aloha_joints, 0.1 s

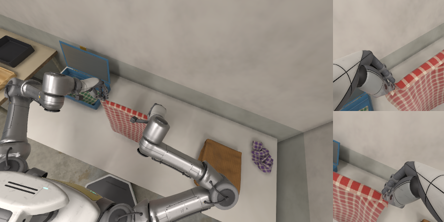R joints 80 74 -41 140 80 -87 91, 526 -161 1274, 6 26 -96, 100 -2 6, 0, tips 18 49 133, 25 57 135, 6 57 135, -11 52 131. L joints 73 54 -29 137 76 -100 84, 529 94 1275, 1 -27 -96, -98 17 -6, 0, tips 18 -45 134, 24 -59 136, 6 -57 135, -11 -52 132. Torso joints 757. Base. Camera 200 -265 1982, 48 5 -87, 35 -93 14
[1.283, 0.945, -0.506, 2.383, 1.321, -1.740, 1.461, 0.00, 0.018, -0.045, 0.134, 0.024, -0.059, 0.136, 0.006, -0.057, 0.135, -0.011, -0.052, 0.132, 1.389, 1.299, -0.712, 2.451, 1.395, -1.520, 1.593, 0.00, 0.018, 0.049, 0.133, 0.025, 0.057, 0.135, 0.006, 0.057, 0.135, -0.011, 0.052, 0.131, 0.757, 0.000, 0.000, 0.000]

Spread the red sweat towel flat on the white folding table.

[1.282, 0.948, -0.504, 2.383, 1.330, -1.742, 1.461, 0.00, 0.020, -0.063, 0.126, 0.022, -0.045, 0.131, 0.006, -0.052, 0.132, -0.011, -0.052, 0.132, 1.392, 1.298, -0.712, 2.452, 1.403, -1.523, 1.596, 0.00, 0.019, 0.063, 0.126, 0.023, 0.048, 0.131, 0.006, 0.052, 0.133, -0.011, 0.052, 0.131, 0.757, 0.000, 0.000, 0.000]
